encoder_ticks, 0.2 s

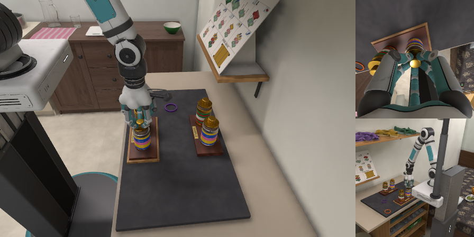R joints 9 20 136 0 24 153, 413 -54 986, 0 0 -100, -95 -31 0, 21, tips 0 -19 146, 19 -6 146, 11 15 146, -10 15 146, -17 -5 146. Torso joints 807. Base. Camera 473 -573 1464, 10 73 -67, 99 -11 3
2147,2278,3597,2043,2316,3794,21,0,-19,146,19,-6,146,11,15,146,-10,15,146,-17,-5,146,807,0,0,2048

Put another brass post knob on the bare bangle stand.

2146,2280,3595,2042,2317,3943,8,0,-20,146,20,-6,146,12,15,146,-10,16,146,-18,-5,146,807,0,0,2048
